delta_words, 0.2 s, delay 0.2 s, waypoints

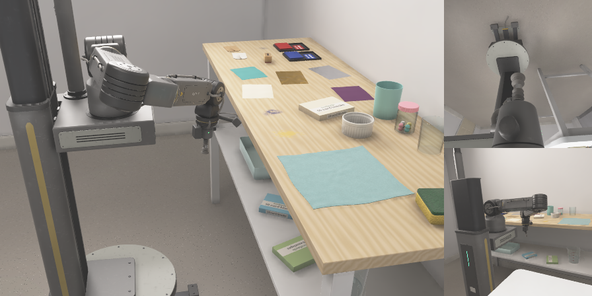R -60 687 1303, -9 99 -5, 33 -2 -94, 40. Base. Camera 1029, 0 46 89, 100 1 0

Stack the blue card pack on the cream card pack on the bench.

R right 14 up 8 near 1 tipaway 2 cw 3 tipright 5
